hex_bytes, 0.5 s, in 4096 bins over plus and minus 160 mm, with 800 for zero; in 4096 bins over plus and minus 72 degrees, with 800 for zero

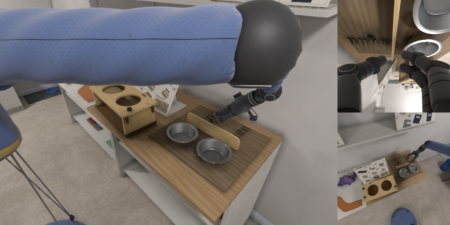R 245 521 754, -48 74 47, -71 -1 -70, 28, tips 0 -26 175, 15 24 177, -15 24 177. Base. Camera 685, 0 56 83, 100 0 0

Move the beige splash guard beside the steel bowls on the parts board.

8C37F099D807805800C3A800800800800800800800800800800800800
